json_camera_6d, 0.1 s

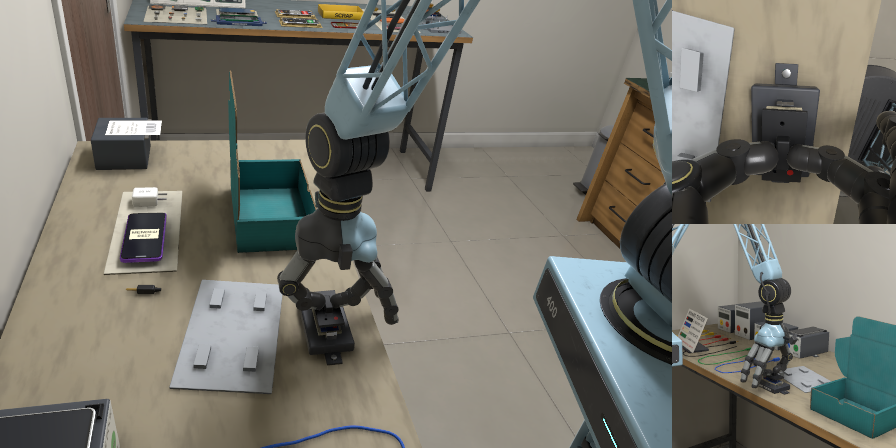R -12 125 849, -9 83 55, 97 -4 22, 7, tips 0 -17 158, 30 96 176, 0 13 160, -30 95 176. Base. Camera 624, 9 -83 -55
{"arm": {"position": [-0.012, 0.125, 0.849], "rotation": [-0.206, -0.558, 0.804, 0.974, -0.037, 0.224], "gripper": 0.007, "thumb": [0.000, -0.017, 0.158], "index": [0.030, 0.096, 0.176], "middle": [0.000, 0.013, 0.160], "ring": [-0.030, 0.095, 0.176]}, "base": [0.000, 0.000, 0.000]}

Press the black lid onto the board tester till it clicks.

{"arm": {"position": [-0.013, 0.131, 0.852], "rotation": [-0.206, -0.558, 0.804, 0.974, -0.038, 0.224], "gripper": 0.000, "thumb": [0.000, -0.012, 0.155], "index": [0.030, 0.095, 0.176], "middle": [0.000, 0.004, 0.155], "ring": [-0.030, 0.095, 0.176]}, "base": [0.000, 0.000, 0.000]}
